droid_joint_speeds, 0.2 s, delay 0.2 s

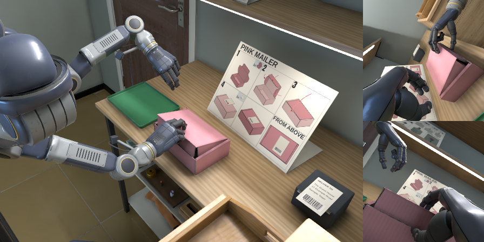R joints -100 47 139 92 88 -45 -126, 478 -71 94, 74 19 -64, 66 -2 75, 46, tips 15 18 124, 24 79 125, 6 80 126, -10 40 66, -22 39 60. L joints 11 42 -13 64 59 -89 -96, 587 90 168, 33 -23 -92, 13 97 -19, 19, tips 15 -31 123, 23 -65 125, 6 -66 125, -10 -40 65, -21 -39 59. Torso joints 660. Base. Camera 5 -684 789, 49 60 -63, 77 -63 -1

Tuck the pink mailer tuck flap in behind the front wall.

[0.26, 0.34, -0.17, 0.38, -1.54, 0.10, 1.11, 0.39, 0.005, 0.003, 0.001, 0.000, 0.005, 0.000, 0.000, 0.000, 0.000, 0.000, 0.000, 0.000, 0.000, 0.000, 0.000, -0.02, 0.12, -0.03, -0.15, -0.01, -0.05, -0.07, 0.75, 0.000, 0.000, 0.000, 0.000, 0.000, 0.000, 0.000, 0.000, 0.000, 0.000, 0.000, 0.000, 0.000, 0.000, 0.000, -0.002, 0.000, 0.000, 0.00]
